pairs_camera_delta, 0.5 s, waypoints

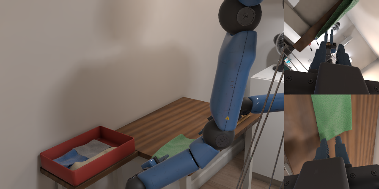R 271 177 1453, -61 59 54, -61 -78 16, 18. L 97 258 1271, 51 -22 83, -53 -84 11, 25. Base. Camera 702, -5 -94 -33

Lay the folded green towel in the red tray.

R: position x=+9 y=-16 z=+7 rotation rx=-4.9 ry=+0.8 rz=-2.2 grip=+3 | L: position x=-16 y=-2 z=-5 rotation rx=-2.4 ry=+1.3 rz=+19.5 grip=+6 | base forward=+0 left=+0 turn_left=+0.0
